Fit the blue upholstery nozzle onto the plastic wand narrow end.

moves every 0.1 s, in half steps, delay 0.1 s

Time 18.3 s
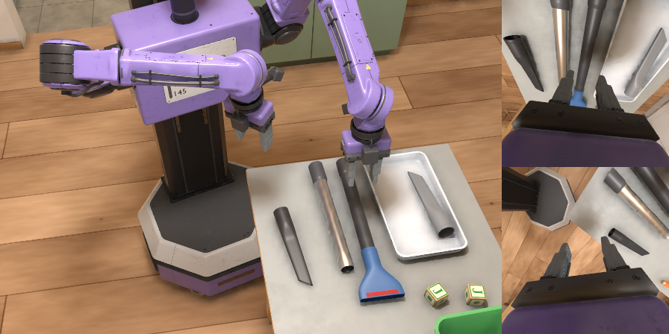C550 R496730464508599511583500444056e408670461 L555747448502599487599500512042e530657527

hold
hold
hold
hold
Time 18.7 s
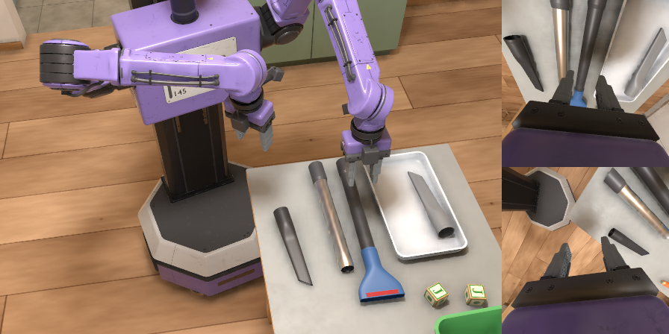C550 R496730464508599511583500444056e408670461 L555747448502599487599500512042e530657527

hold
hold
hold
hold
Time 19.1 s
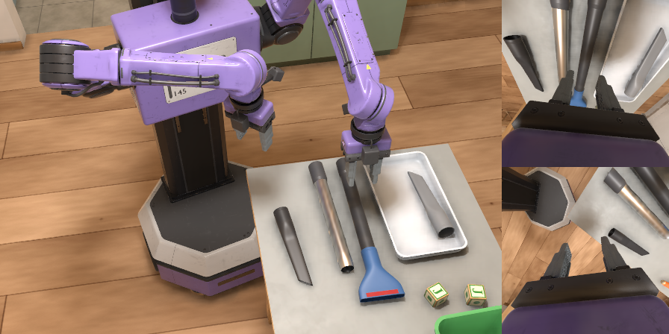C550 R496730464508599511583500444056e408670461 L555747448502599487599500512042e530657527

done
